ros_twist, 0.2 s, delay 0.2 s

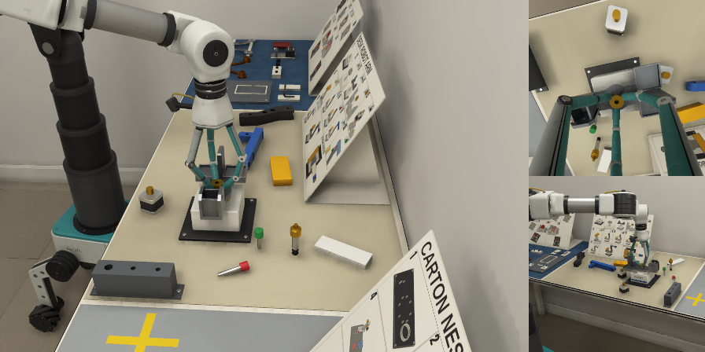R 556 -392 96, -1 0 -100, 55 83 -1, 21, tips 0 -17 198, 14 8 198, -16 7 199. Base. Camera 848 -1228 686, -19 82 -55, 98 21 -1

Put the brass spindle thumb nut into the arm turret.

twist: {linear: {x: 0.000, y: -0.002, z: 0.004}, angular: {x: 0.00, y: 0.00, z: 0.00}}
gripper: {position: 0.023}
thumb: {thumb_x: 0.000, thumb_y: -0.071, thumb_z: 0.023}
index: {index_x: 0.086, index_y: 0.062, index_z: 0.035}
middle: {middle_x: -0.097, middle_y: 0.060, middle_z: 0.038}
cmd_vel: {linear: {x: 0.000, y: 0.000}, angular: {z: 0.00}}
